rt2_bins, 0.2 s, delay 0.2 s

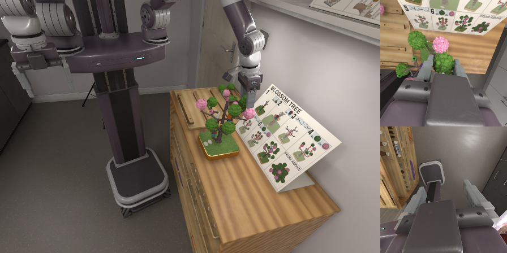R 324 -256 386, 0 0 -100, 0 -100 0, 94. L 533 372 294, 8 18 -98, 93 -36 1, 49. Base. Camera 972 -174 701, -64 42 -65, 50 86 6

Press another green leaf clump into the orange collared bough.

0 128 128 128 128 128 128 0 128 128 122 128 128 128 149 128 128 128
